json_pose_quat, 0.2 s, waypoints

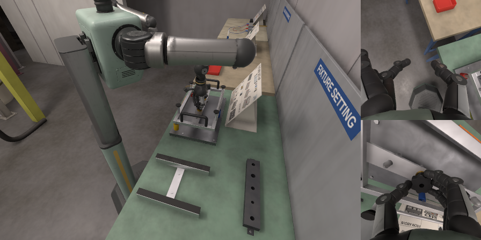R 421 -166 143, 2 0 -100, 36 93 1, 39, tips 0 -28 144, 23 15 144, 0 29 147, -23 21 145. L 527 336 244, 57 14 -81, 26 -96 2, 44, tips 0 31 145, 23 -102 129, 0 -30 147, -23 -100 132. Base. Camera -150 -821 772, 41 63 -66, 83 -56 -2
{"right": {"position": [0.421, -0.166, 0.143], "rotation": [0.011, 0.184, 0.983, 0.004], "gripper": 0.039, "thumb": [0.000, -0.028, 0.144], "index": [0.023, 0.015, 0.144], "middle": [0.000, 0.029, 0.147], "ring": [-0.023, 0.021, 0.145]}, "left": {"position": [0.527, 0.336, 0.244], "rotation": [0.033, -0.943, -0.130, -0.306], "gripper": 0.044, "thumb": [0.000, 0.031, 0.145], "index": [0.023, -0.102, 0.129], "middle": [0.000, -0.030, 0.147], "ring": [-0.023, -0.100, 0.132]}, "base": [0.000, 0.000, 0.000]}

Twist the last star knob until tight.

{"right": {"position": [0.424, -0.163, 0.143], "rotation": [0.017, 0.421, 0.907, 0.001], "gripper": 0.025, "thumb": [0.000, -0.006, 0.137], "index": [0.023, 0.011, 0.143], "middle": [0.000, 0.012, 0.143], "ring": [-0.023, 0.010, 0.142]}, "left": {"position": [0.528, 0.337, 0.243], "rotation": [0.032, -0.943, -0.130, -0.306], "ring": [-0.023, -0.104, 0.128]}}
